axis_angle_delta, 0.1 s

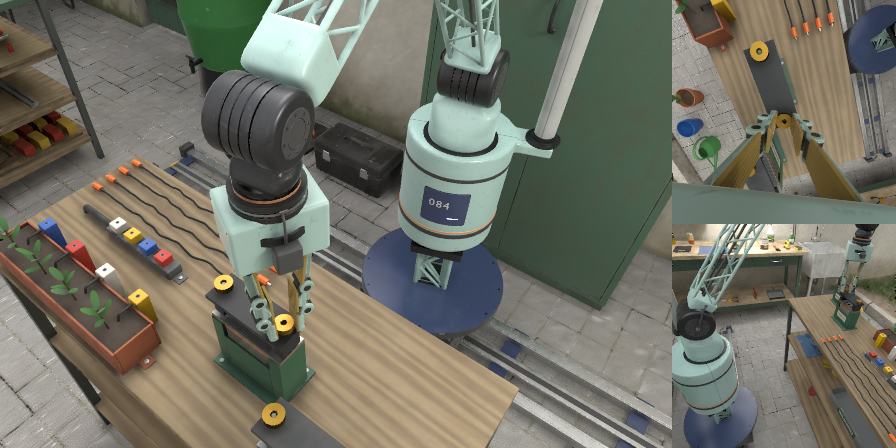R 838 -171 1058, 0 0 -100, -68 73 0, 29. Base. Camera 1239 35 1695, -67 -21 -71, -30 95 0

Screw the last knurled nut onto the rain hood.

position: 0.0 0.1 -0.2; rotation: 0.00 0.00 -1.00 3.0; gripper: 1.6
base: 0.0 0.0 0.0
